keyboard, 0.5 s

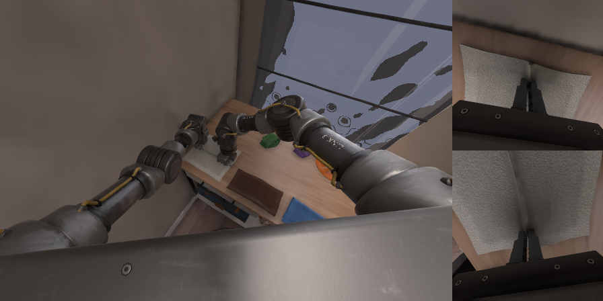R 5 754 409, 0 100 0, 54 0 84, 6. L -146 754 509, -7 100 4, 53 0 85, 5. Base. Head -6 57. Camera 1490, 0 84 54, 100 0 0

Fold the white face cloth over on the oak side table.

L> a1 x5
